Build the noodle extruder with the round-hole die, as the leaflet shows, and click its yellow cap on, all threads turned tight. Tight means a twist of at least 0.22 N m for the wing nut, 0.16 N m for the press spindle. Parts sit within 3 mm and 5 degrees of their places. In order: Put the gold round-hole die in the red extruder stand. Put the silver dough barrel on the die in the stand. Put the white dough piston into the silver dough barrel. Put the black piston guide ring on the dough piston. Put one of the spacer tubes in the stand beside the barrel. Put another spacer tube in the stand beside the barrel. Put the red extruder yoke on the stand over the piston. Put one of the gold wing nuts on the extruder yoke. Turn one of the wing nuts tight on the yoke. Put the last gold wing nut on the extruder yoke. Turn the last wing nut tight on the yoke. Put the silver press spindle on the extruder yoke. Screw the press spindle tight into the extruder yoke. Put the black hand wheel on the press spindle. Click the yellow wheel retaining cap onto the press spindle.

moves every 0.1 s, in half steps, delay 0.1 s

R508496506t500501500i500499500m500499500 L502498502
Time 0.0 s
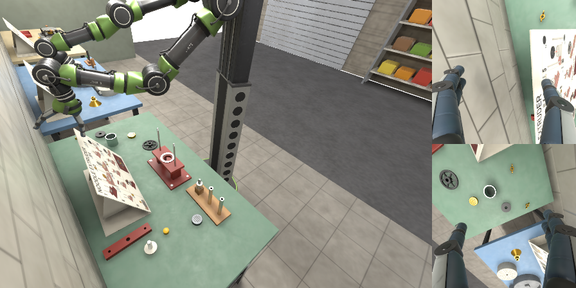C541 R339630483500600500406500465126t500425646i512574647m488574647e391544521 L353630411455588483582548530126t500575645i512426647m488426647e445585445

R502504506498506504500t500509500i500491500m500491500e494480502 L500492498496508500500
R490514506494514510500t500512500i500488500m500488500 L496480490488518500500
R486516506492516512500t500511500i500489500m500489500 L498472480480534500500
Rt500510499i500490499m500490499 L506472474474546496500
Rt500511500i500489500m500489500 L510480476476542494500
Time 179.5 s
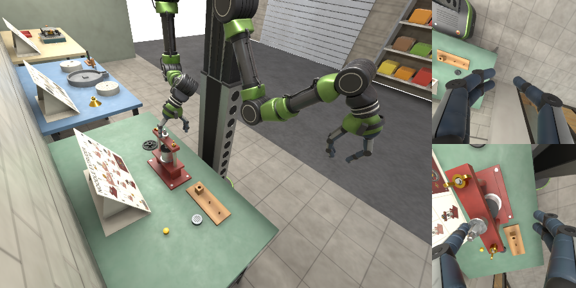C541 R459647440501600501586499551108t500433644i512557647m488558646e445609528 L602595360500600500584500446030t500524646i512477647m488477647e546597420

R500500508t500510502
R500504518t500511502
R500506530t500512502
R504508540t500513502
R510506540t500514503
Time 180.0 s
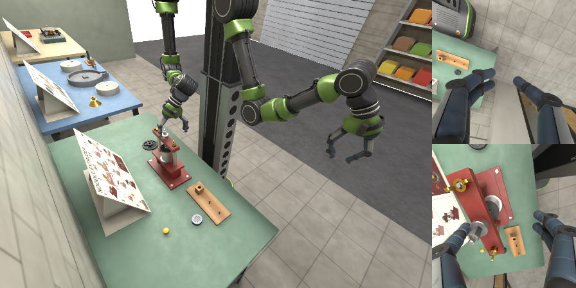C541 R458647443500600500586500550107t500434644i512557647m488558646e444610531 L602595360500600500584500446030t500524646i512477647m488477647e546597420

R518506534t500516503
R526502524t500516503
R530502510t500515502
R530500498
R526500486t500501500
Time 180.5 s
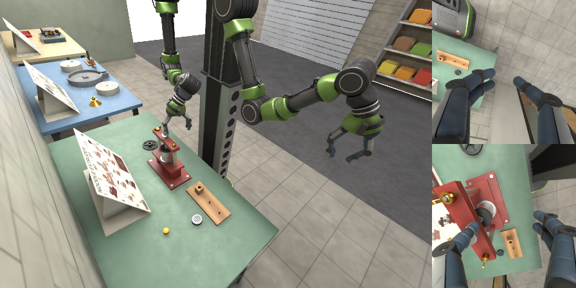C541 R463648447500600501586500550090t500451647i512557647m488558646e444610532 L602595360500600500584500446030t500524646i512477647m488477647e546596420

R520500480t500492499
R514500474t500490499
R506498472t500490499
R500498468t500489498
R490498468t500487498
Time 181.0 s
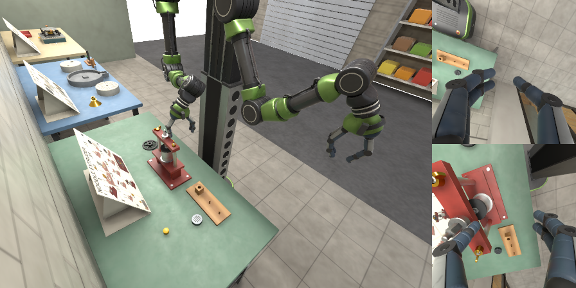C541 R467648441501600501586499550091t500449647i512557647m488558646e446609527 L602595361500600500584500446030t500524646i512477647m488477647e546597420

R482498472t500486497
R474498482t500485497
R470500496t500486497
R470500508
R474500520
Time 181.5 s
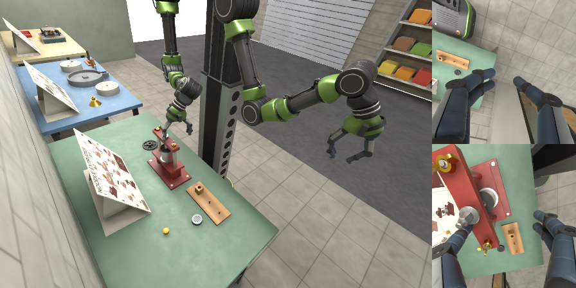C541 R462648437501600501586499551107t500433644i512557647m488558646e446609525 L602595360500600500584500446030t500524646i512477647m488477647e546597420

R478500524t500500501
R476498512t500506501
R474500500t500508502
R480500494t500508502
Rt500505501
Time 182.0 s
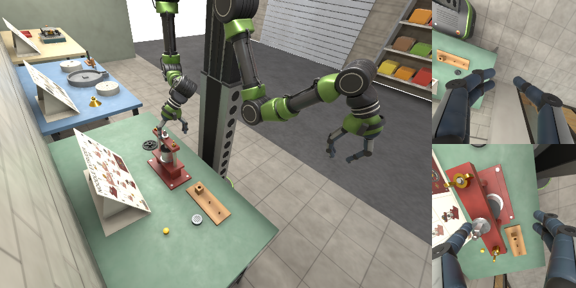C541 R457648439501600501586499551102t500438645i512557647m488558646e445609528 L602595360500600500584500446030t500524646i512477647m488477647e546597420

hold
hold
hold
R486498496t500504500i500496500m500495500
R470498486498500500500t500505500i500495500
R460498480t500505500m500495500
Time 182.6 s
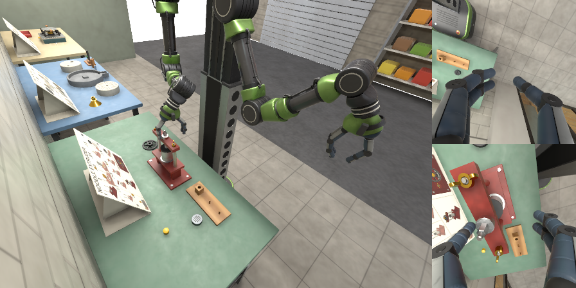C541 R456648438501600501586499551096t500443645i512556647m488556646e444609527 L602595360500600500584500446030t500524646i512477647m488477647e546597420

R460500480498496502500t500505500i500495500m500495500
R472500486498480502500t500505500i500495500m500495500
R486498494498462502500t500505500i500495500m500495500
R496498500498450500500t500505500i500495500m500494500
R500498504498448500500t500505500i500495500m500495500
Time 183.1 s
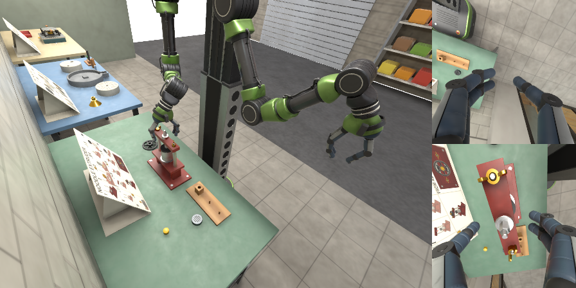C541 R449648434500600500578500562082t500450645i512549647m488549646e443609528 L602595360500600500584500446030t500524646i512477647m488477647e546597420

R500498504500464500500t500505500i500495500m500495500
R500498502500480500500t500505500i500495500m500495500
Rt500505500i500495500m500495500
R500500502t500505500i500495500m500495500
Rt500505500i500495500m500495500
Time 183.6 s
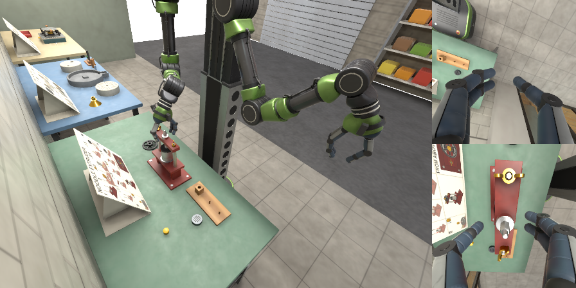C541 R449648434500600500564500577067t500457645i512542647m488541646e442610531 L602595360500600500584500446030t500524646i512477647m488477647e546597420

Rt500505500i500495500m500495500
Rt500505500i500495500m500495500
Rt500505500i500495500m500495500
Rt500505500i500495500m500495500
Rt500505500i500495500m500495500
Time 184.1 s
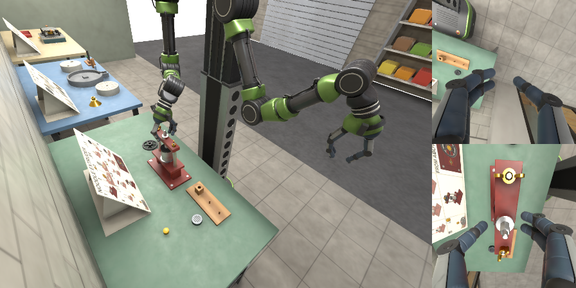C541 R449648434500600500564500577054t500464645i512535647m488535646e442610531 L602595360500600500584500446030t500524646i512477647m488477647e546597420

Rt500505500i500495500m500495500
Rt500505500i500495500m500495500
Rt500505500i500495500m500495500
Rt500505500i500495500m500495500
Rt500505500i500495500m500495500
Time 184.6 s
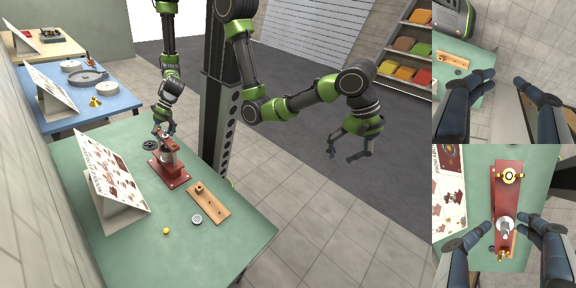C541 R449648434500600500564500577040t500471646i512528647m488528646e442610531 L602595360500600500584500446030t500524646i512477647m488477647e546597420

Rt500505500i500495500m500495500
Rt500505500i500495500m500495500
Rt500505500i500495500m500495500
Rt500505500i500495500m500495500
Rt500500499i500495500m500499500
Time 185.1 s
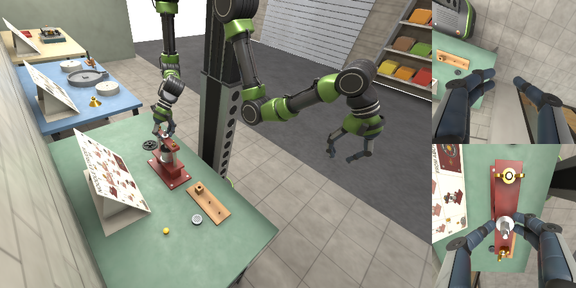C541 R449648434500600500564500577026t500478646i512521647m488521647e442610531 L602595360500600500584500446030t500524646i512477647m488477647e546597420

Rt500507497i500494498m500495498
R500500502500504500500t500516494i500489496m500489496
R500500502500518500500t500522491i500484494m500484494
R500498502500534500500
R500498504498550500500i500484494
R500498504498558500500m500485495
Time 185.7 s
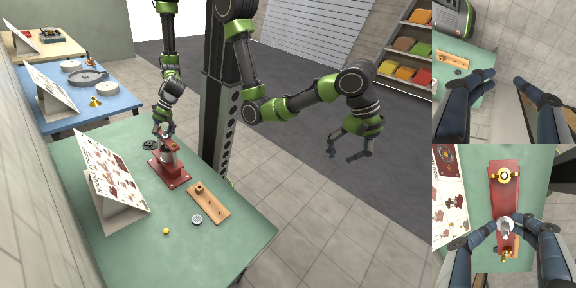C541 R449648434500600500576500565023t500480644i512520646m488520646e443609529 L602595360500600500584500446030t500524646i512477647m488477647e546597420

R500498504500556500500
R500498504500548500500
R500498504500536502500
R500498504500526502500
hold
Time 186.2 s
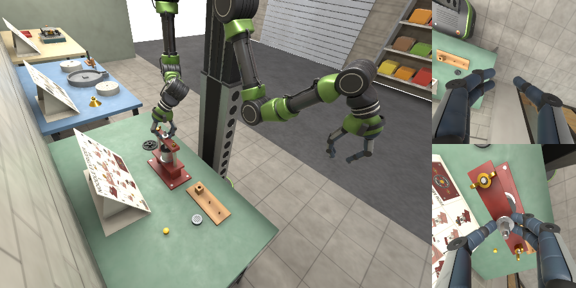C541 R449649434500600500593500537022t500480644i512520646m488519646e445609524 L602595360500600500584500446030t500524646i512477647m488477647e546597420

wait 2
R502498502500502500500
hold
R502498502500506500500
R500498502498522500500
R500498504498540500500
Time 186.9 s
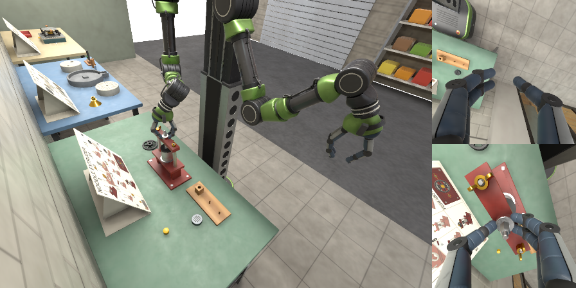C541 R449649434500600500595500533022t500480644i512519646m488519646e445608522 L602595360500600500584500446030t500524646i512477647m488477647e546597420

R502498504500544500500
R502498502500536500500
R502498502500522500500
hold
hold
